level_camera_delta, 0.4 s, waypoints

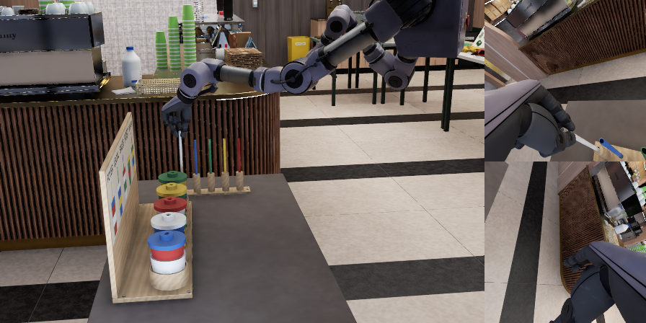R 279 335 2100, 23 95 21, -87 10 49, 96, tips 15 -12 123, 26 105 124, 5 106 125, -16 106 122, -40 102 103. L -211 456 1776, -1 100 0, 71 1 -71, 1, tips 15 -37 124, 21 -52 126, 5 -55 125, -11 -40 64, -27 -38 58. Base. Camera 670, -1 30 95, 100 2 0

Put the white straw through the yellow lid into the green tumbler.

R499500500 L500428468500500500499t500499500i500501500m500501500r500500500l500500501 B500500500
